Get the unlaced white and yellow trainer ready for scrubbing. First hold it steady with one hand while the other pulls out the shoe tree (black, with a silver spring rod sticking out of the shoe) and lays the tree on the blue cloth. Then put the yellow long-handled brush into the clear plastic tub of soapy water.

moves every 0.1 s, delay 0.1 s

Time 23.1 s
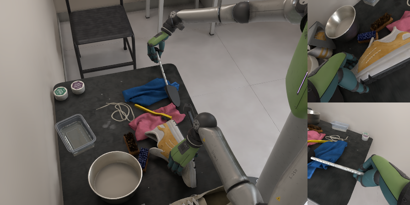C548 R505765558501590455406485469000t513547622i522547624m504549626r487547622l473549609e597697557 L529756412528595515587468537071t515497626i521409626m504413627r488415623l472415609e571703335

R500503501 L498502498502497495500
R500500500 L499501499502499498500
hold
hold
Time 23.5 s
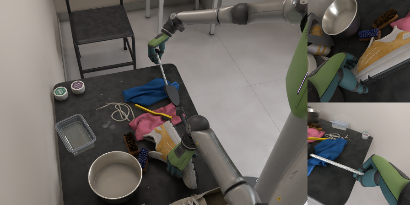C548 R505767559501590456406485469000t513547622i522547624m504549626r487547622l473549609e595697556 L528757411535592520583460539072t513498626i521409626m504413627r488414623l472415609e571702334

hold
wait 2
R502498506500501500500
R504497511500503500500e507496507
R507494513499504500500e512495511
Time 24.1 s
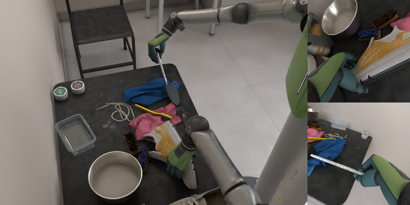C548 R505766560500590456406485470000t513547622i522547624m504549626r487547622l473549609e596697557 L528757411535592520583460539072t513498626i521409626m504413627r488415623l472415609e571702334

R509492511498505500500
R511488508497506500500 Lt502479501i500521499r499504500
R513485504496506500500
R513484502496506500500
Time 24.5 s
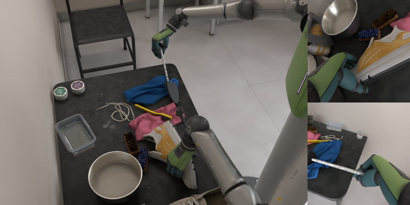C548 R510762564497588453404485478000t513547622i522547624m504549626r487547622l473549609e603695562 L528757411535592520583460539072t514498626i521409626m504413627r487415623l472415609e571702334

R513484502496506499500
R513485502496506499500
R510487501496505500500
R506492500
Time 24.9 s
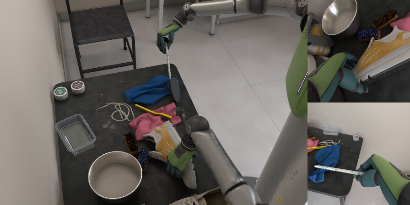C548 R515755565493585449402484488000t513547622i522547624m504549626r487547622l473549609e616692568 L528757411535592520583460539071t514497626i521409626m504413627r487415623l472415609e571702334

hold
Lt503479501
hold
R499502501
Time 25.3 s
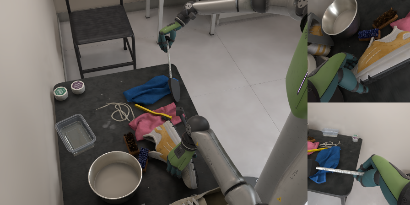C548 R516753565492585448402484489000t513547622i522547624m504549626r487547622l473549609e618691570 L528757411535592520583460539071t514497626i521409626m504413627r487415623l472415609e571702334

R499508503501500499500
R498516506503500499500
R497521508504500499500
R497523508505500499500
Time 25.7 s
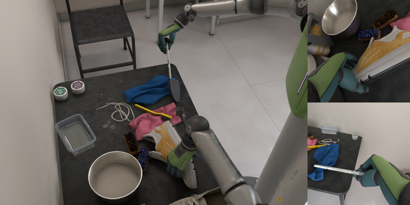C548 R515758567493586450402485489000t513547622i522547624m504549626r487547622l473549609e616693568 L528757411535592520583460539071t515497626i521409626m504413627r487415623l472415609e571702334

R497523507505499499500
R498522506505499500500
R498519505504500500500
R498516504504500499500t503508497i498494497m501496498
